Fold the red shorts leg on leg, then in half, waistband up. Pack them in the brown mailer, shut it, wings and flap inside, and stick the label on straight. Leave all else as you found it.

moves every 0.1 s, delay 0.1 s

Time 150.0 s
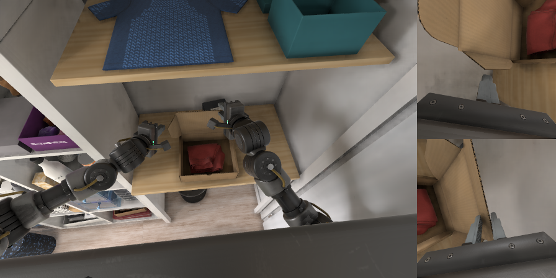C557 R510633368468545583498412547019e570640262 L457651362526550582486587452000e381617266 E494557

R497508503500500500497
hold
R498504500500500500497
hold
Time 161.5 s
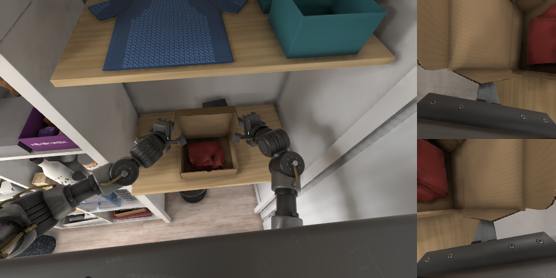C558 R529656372463550578478414545000e548641251 L467656367523550583487586451000e393621271 E494557

R497501496e510500510 L504501497501503500500
R497501497
hold
hold
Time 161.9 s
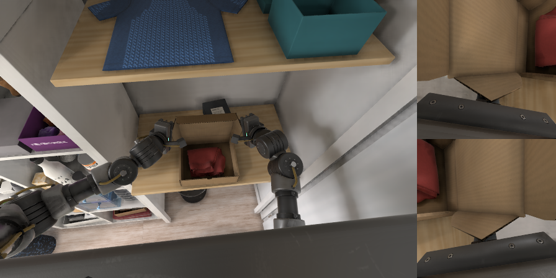C558 R527656371463550578478414545000e551641250 L468656367526550583485587452000e392621272 E494557

hold
R498500498501500501500 L500500498500499499500
R500500498501502501500 L498500497500497499500
R504500497500505501500 L495500495500494499500
R508500494500508500500 L493501492501492500500
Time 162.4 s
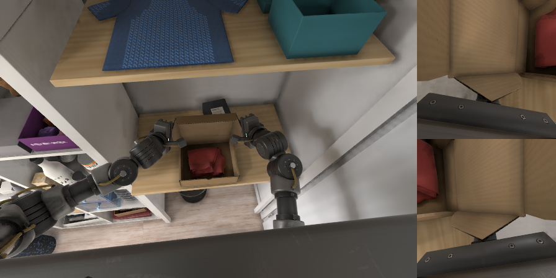C558 R527656371464550579479413545000e551641249 L467656366525550583486586452000e392621271 E494557

R509500491500510500500e493500494 L493501489501490500500
R508501488500511500500e498500492 L493501487501488500500
R508502486500511500500e502500491 L495501484500489500500
R506503485500510500500e502500492 L497501484500490500500
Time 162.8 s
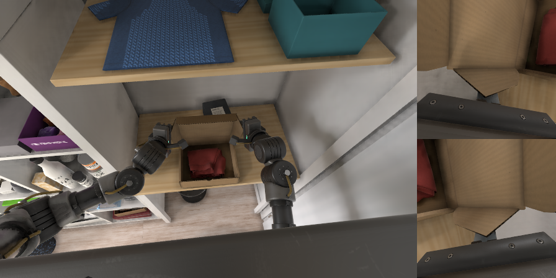C558 R531656368474550583486413548000e548641243 L464656363513550586493587451000e396624269 E494557

R502502487501508500500e500500497 L501501486501492500500
R499501490501506499500e498500502 L503501489501494501500
R495501493e498500507 L505501493500496501500
R492501496500501500500e500501511 L507501496
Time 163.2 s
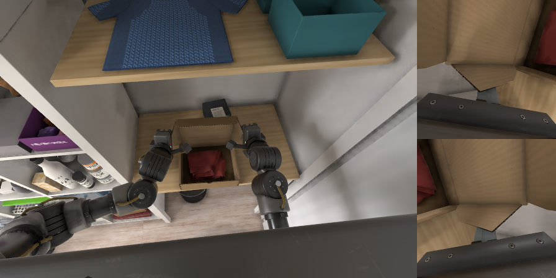C558 R532657363484549586491413549000e549641236 L464657358504550587499587450000e402628268 E494557

R492501496 L509500497
R492501496 L509499497
R492501496500499500500 L509499496501501500500
R493502496500498500500 L507500496501502500500
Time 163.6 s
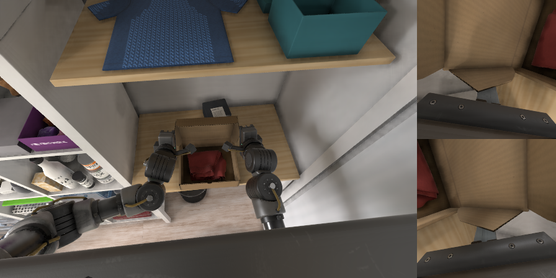C558 R529657362485549586492413549000e548641235 L467657357502550586499586450000e406629268 E494557

R494502496500496500500 L505501496500504500500
R495502496500494500500 L505501496500506500500
R497501497500495500500 L504500496500505500500
hold
